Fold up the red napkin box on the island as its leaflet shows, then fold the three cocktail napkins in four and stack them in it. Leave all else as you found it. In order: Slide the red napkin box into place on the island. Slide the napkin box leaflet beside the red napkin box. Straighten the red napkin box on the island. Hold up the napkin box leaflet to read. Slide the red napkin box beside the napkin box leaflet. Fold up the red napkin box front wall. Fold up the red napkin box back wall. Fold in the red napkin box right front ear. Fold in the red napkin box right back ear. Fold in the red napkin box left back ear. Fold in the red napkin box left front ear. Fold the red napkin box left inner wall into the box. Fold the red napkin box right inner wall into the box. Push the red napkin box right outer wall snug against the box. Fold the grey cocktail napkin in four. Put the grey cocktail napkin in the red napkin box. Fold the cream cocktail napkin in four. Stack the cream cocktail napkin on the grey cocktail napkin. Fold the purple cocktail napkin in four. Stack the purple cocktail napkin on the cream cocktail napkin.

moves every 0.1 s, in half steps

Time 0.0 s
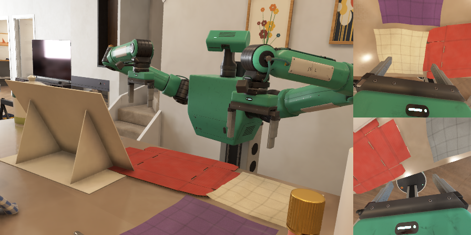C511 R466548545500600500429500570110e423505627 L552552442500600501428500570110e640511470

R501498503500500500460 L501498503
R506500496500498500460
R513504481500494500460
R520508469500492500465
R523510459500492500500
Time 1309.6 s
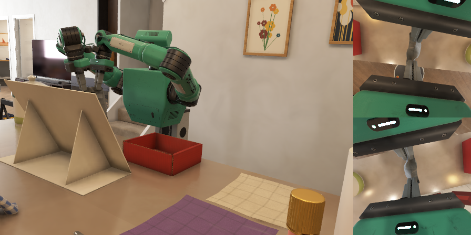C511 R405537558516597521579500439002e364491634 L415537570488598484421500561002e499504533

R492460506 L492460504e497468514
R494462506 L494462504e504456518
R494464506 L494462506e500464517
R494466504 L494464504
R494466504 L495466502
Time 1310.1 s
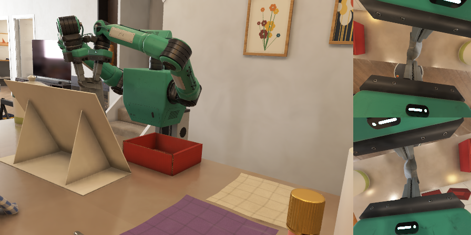C511 R403527559516597521579500439002e366487635 L413527571487598484421500561002e499496537

R495466502 L495468502
R497468503 L497470503e498480512
R498472506 L498470506e501474515
R498474506 L499472504e503474516
R499476504 L499474504e504478514
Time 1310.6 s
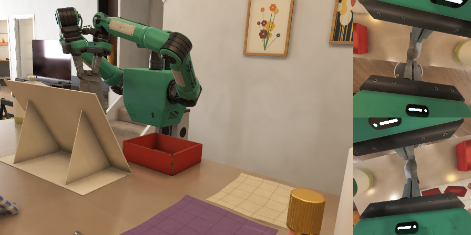C511 R402520559516597521579500439002e368485636 L412520571488598484421500561002e499490541

R499478502 L499478502e500484511
R501480503 L499480502
R501482503 L501484504
R499484504 L501484504
hold
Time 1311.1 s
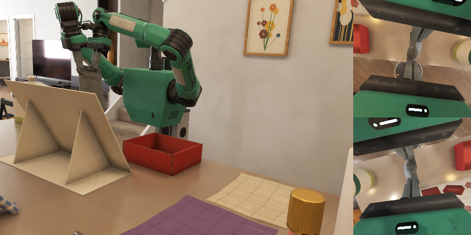C511 R402515559516597521579500439002e370484635 L412516571487598484421500561002e500487543

hold
hold
hold
R501498503
hold
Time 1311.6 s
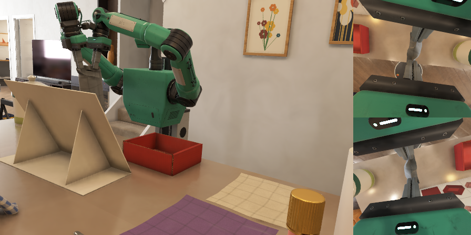C511 R402515559516597521579500439002e370484635 L412516571487598484421500561002e500487543

hold
hold
hold
hold
hold
B500503500
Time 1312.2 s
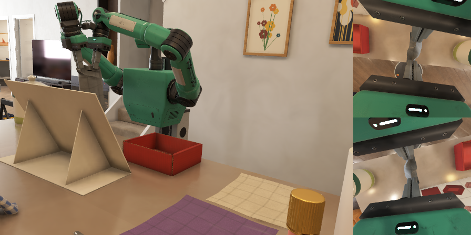C511 R402515559516597521579500439002e370484635 L412516571487598484421500561002e500487543

B500510501
B500519501
B499528501
B499537502
B499545503
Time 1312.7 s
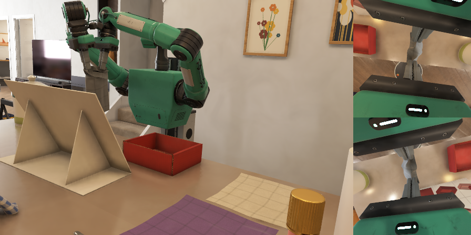C511 R414515551516597521580500440002e379484628 L424516563488598484420500560002e510487536

B499552503
B498558503
L506500500 B498562504
B498567504
B498569504
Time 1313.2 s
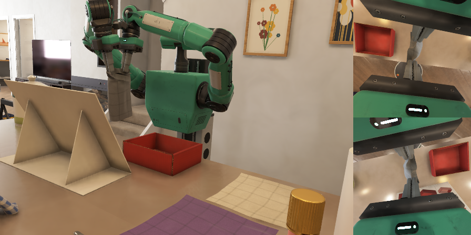C511 R442515531516597521581500441002e405484608 L452516543488598483420500559002e537487518

L502498501 B498571504
B499570504
B499569504
B498567504
B498565504
